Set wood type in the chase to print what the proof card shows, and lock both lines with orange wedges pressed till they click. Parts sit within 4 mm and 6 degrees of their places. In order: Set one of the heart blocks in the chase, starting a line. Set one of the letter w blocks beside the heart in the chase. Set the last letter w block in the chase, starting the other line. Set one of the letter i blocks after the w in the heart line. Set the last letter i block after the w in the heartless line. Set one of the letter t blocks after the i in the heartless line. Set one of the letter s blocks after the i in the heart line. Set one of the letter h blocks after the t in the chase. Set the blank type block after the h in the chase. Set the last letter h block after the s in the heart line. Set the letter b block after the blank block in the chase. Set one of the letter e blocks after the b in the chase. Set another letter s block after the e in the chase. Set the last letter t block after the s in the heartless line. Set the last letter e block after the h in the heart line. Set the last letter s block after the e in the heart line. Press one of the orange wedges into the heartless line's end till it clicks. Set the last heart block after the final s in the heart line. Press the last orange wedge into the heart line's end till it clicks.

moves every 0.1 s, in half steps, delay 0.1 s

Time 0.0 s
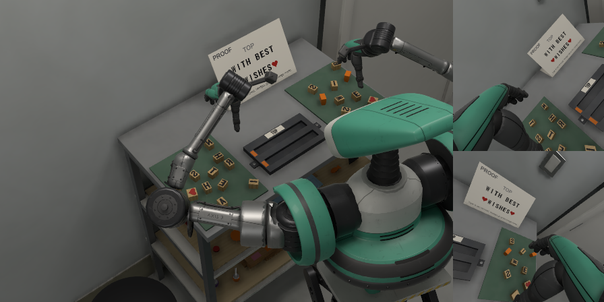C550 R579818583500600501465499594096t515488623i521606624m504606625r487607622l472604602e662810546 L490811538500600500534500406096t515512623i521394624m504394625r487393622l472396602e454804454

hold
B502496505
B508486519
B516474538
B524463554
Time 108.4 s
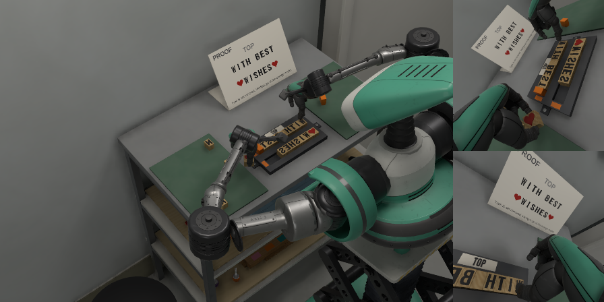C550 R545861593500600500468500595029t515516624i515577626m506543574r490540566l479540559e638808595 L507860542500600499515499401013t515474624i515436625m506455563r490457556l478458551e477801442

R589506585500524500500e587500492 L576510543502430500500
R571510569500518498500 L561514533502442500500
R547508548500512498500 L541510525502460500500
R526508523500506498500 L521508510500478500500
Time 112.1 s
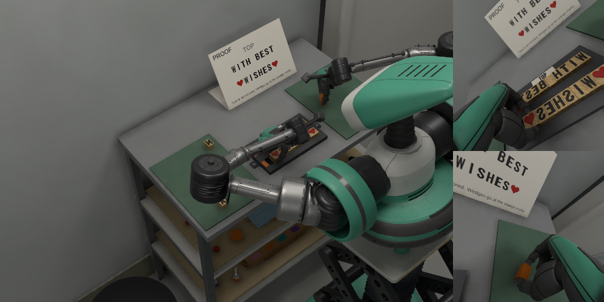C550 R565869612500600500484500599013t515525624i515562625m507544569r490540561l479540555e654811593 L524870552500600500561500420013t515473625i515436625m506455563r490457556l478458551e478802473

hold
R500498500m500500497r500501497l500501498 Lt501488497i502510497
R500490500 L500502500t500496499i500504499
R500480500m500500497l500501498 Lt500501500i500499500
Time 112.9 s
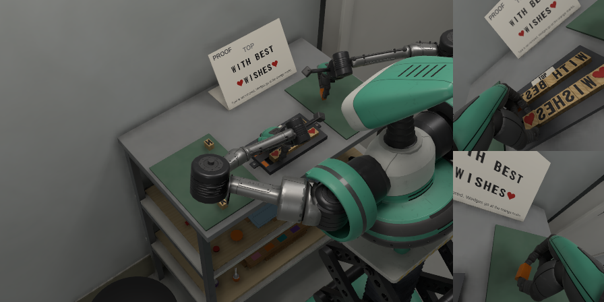C550 R565861612500600500484500599013t515526624i515563626m507544563r490542557l478542551e655809593 L524870552500600500561500420017t515476624i515433625m506455563r490457556l478458551e478802473

R500494500 L500478500t500511500i500487500m500501506r500503503l500500503
R498494496r500502499 L498464500t500507500i500490500m500502507r500502506l500501503
R490492479500494500500e494490501 L483466492t500503500i500496500m500501507l501502506
R479492455500486500500 L460476481m500500505r500500503
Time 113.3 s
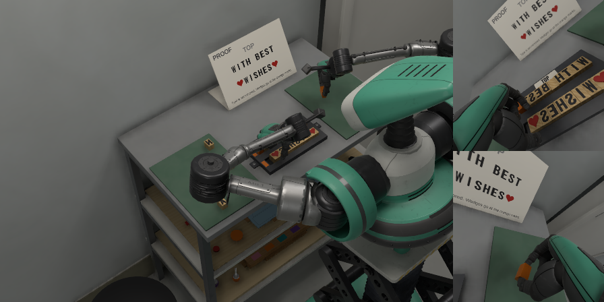C550 R564860611500600500483500599013t515526624i515563626m507545563r490543556l478542551e654808593 L523865551500600500561500420030t515484624i515422625m506457570r490460561l478460555e478800471

R457492421500478500500 L427474467m500499504r500500502l500500503
R438496394500472500500 L402466458r500500502l500500502e491496386
R423498380500470500500e420498511 L388456459r500500502e496494379
R419500382500472500500e407496507 L387450465r500500502e504498392
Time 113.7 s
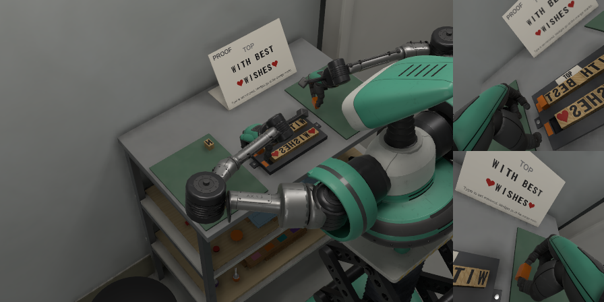C550 R553859592500600500466500594013t515526624i515563626m507545563r490543556l478542551e644807595 L505859544500600500561500420030t515484624i515422625m506456574r490460564l478461559e476799451

R417502386500474500500e395498502 L394442478r500500502e510498417
R416504390498476500500e388504493 L404438491500502500500e510494447
R414504391498478500500e385506483 L433444506
R410504391498480502500e384506473 L462458514
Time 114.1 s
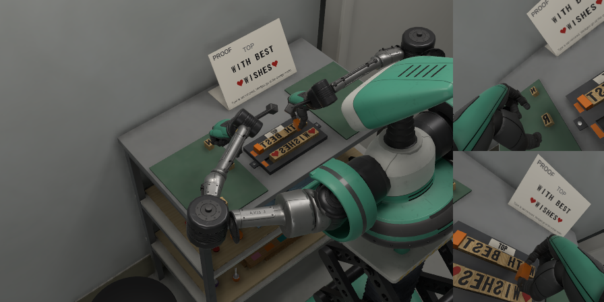C550 R536860570501600500450500587013t515526624i515563626m507545563r490543556l478542551e621808593 L486848542500600500560500420030t515484624i515422625m506456574r490460566l478461559e478798439

R412506393500480502500e386504463 L486476513
R417508402500482502500e396506458
R434506424500486502500
R455504451500492502500
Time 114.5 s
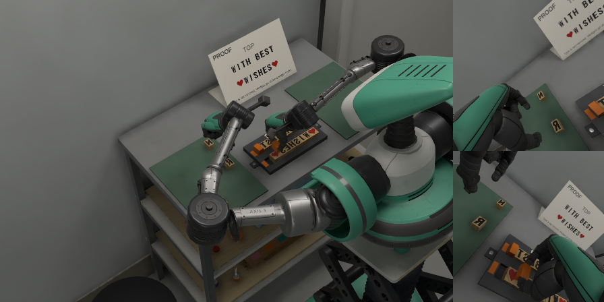C550 R520861550501600500440500580013t515526624i515563626m507545563r490543556l478542551e601809585 L484845544500600500560500420030t515484624i515422625m506456574r490460566l478461559e478797440

R480502478
R495500493
hold
hold
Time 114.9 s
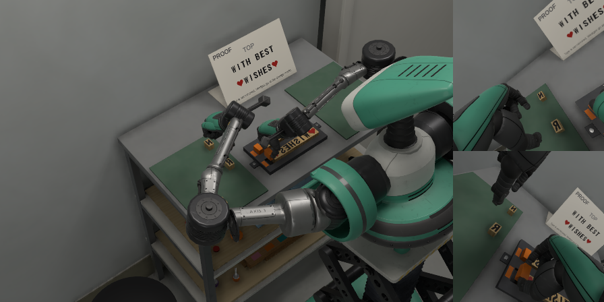C550 R517861547500600500439500579013t515526624i515563626m507545563r490543556l478542551e597809584 L485845544500600500560500420030t515484624i515422625m506456574r490460566l478461559e478797440

hold
R500506502500498500500t502521494i504478492
R502514504t502526491i505474489
R502522504500498500500t502528491i505473489
R502524502
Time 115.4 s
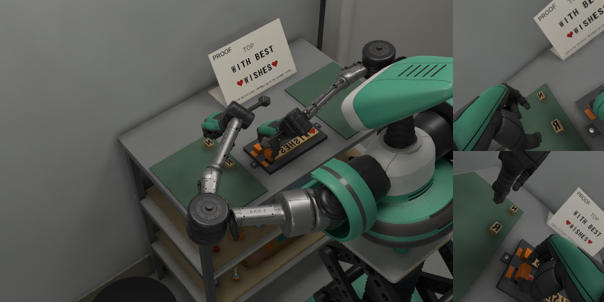C550 R517864548500600500438500579012t515526624i515562626m507545563r490543556l478542551e598811584 L484845544500600500560500420030t515484624i515422625m506456574r490460566l478461559e478797440

R502522500
R502518500
R502514500
R502512502
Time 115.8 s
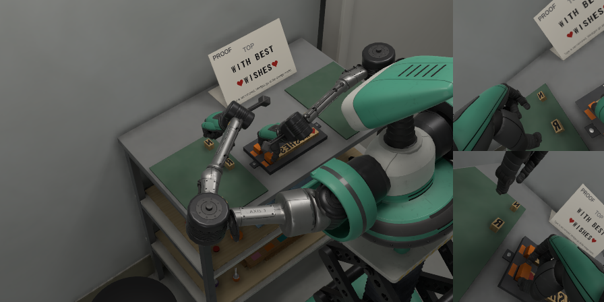C550 R517868548500600500438500579012t515526624i515562626m507545563r490543556l478542551e598813584 L484845544500600500560500420030t515484624i515422625m506456574r490460566l478461559e478797440

hold
R500502500
hold
hold
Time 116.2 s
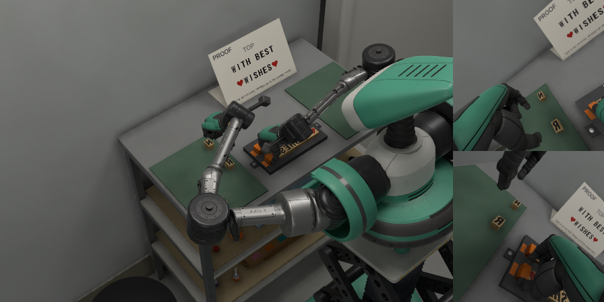C550 R517869548500600500438500579012t515526624i515562626m507545563r490543556l478542551e598813584 L485845544500600500560500420030t515484624i515422625m506456574r490460566l478461559e478797440

hold
R500504500
R500506500
R502508500
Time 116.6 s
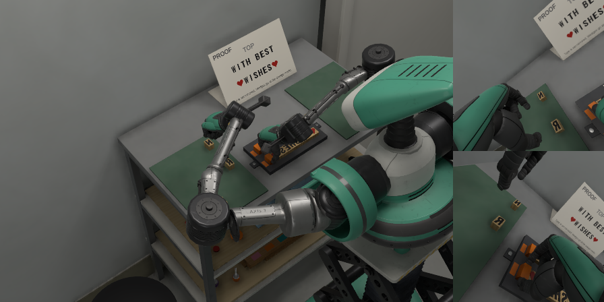C550 R517869548500600500438500579012t515526624i515562626m507545563r490543556l478542551e598813584 L485845544500600500560500420030t515484624i515422625m506456574r490460566l478461559e478797440

R502512502
R502516502
R500520500
R500522500
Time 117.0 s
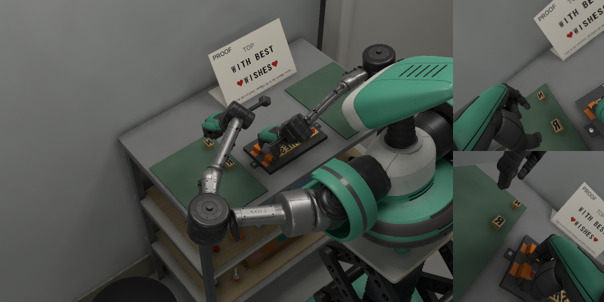C550 R517869548499600500438499579012t515526624i515562626m507545563r490543556l478542551e598813584 L485844543500600500560500420030t515484624i515422625m506456574r490460566l478461559e478797440

R502524502
R502524502e500502500
hold
R500516502
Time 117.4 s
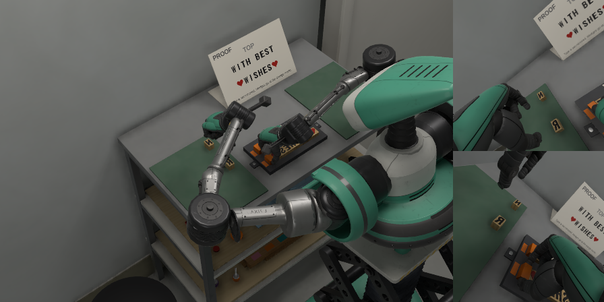C550 R517869548499600500438499579012t515526624i515562626m507545563r490543556l478542551e598813584 L485844543500600500560500420030t515484624i515422625m506456574r490460566l478461559e478797440

R502508502
R500502502
R500496502
hold
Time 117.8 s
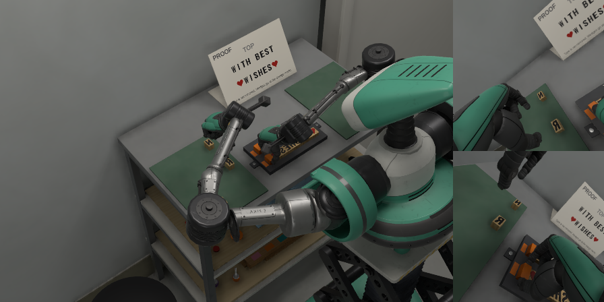C550 R517869548500600500438500579012t515526624i515562626m507545563r490543556l478542551e598813584 L484845544500600500560500420030t515484624i515422625m506456574r490460566l478461559e477797440

R502496502
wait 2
R500500500 L500500500
hold
R502498500
hold
R500500500
hold
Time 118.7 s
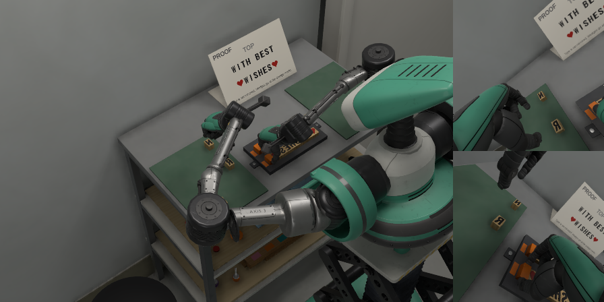C550 R517869548500600500438500579012t515526624i515562626m507545563r490543556l478542551e598813584 L484845544500600500560500420030t515484624i515422625m506456574r490460566l478461559e478797440

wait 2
Rt502526491i505474489
Rt501513497i502487496
R500498502t500499500i500501500
hold
Rt500499500i500501500
Rt500499500i500502500
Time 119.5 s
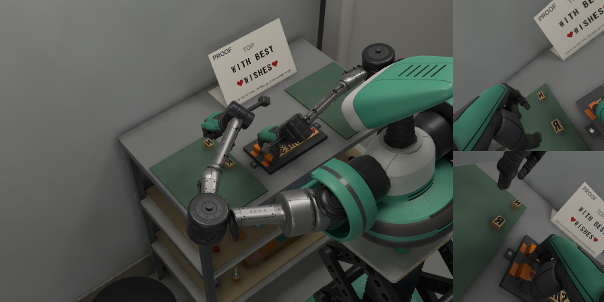C550 R517869548500600500438500579017t515523625i515564626m507545563r490543556l478542551e598813584 L484845544500600500560500420030t515484624i515422625m506456574r490460566l478461559e478797440

Rt500498500i500503500
Rt500493500i500510500m500499504r500499502l500499501
Rt500490500i500512500r500498506l501498505
Rt500494500m500500506r500498504l500499504
Rt500499500m499500506r500497504l500499503
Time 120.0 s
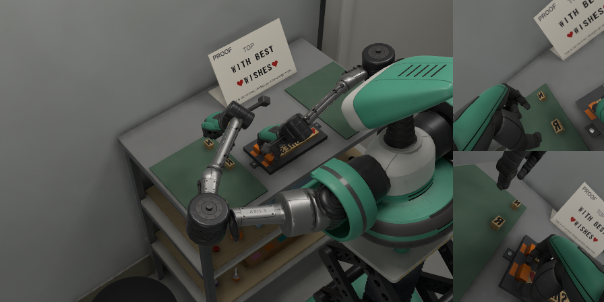C550 R517869548500600500438500579029t515515625i515574626m507544567r490542560l478540554e598813584 L484845544500600500560500420030t515484624i515422625m506456574r490460566l478461559e478797440

Rt500502500m499500506r500498504l500500502
Ri500504500
Ri500505500m500500502l501500502
Rr500500502
